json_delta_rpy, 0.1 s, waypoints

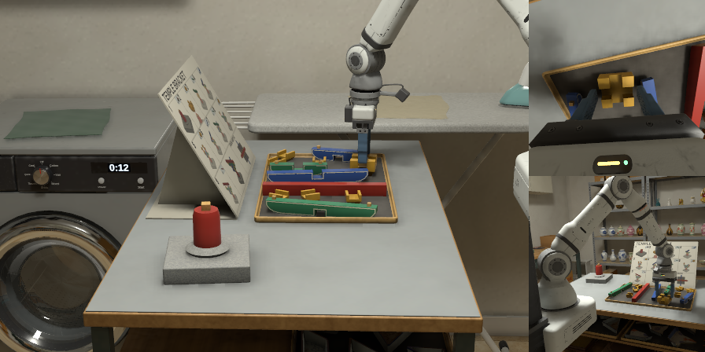R 463 -332 54, 0 0 -100, 12 99 0, 66. Base. Camera 534 1645 648, 8 -95 -31, -100 -8 -2

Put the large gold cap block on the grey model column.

{"arm": {"position": {"x": -0.5, "y": 0.4, "z": -21.1}}, "base": {"forward": 0.1, "left": 0.0, "turn_left": 0.0}}
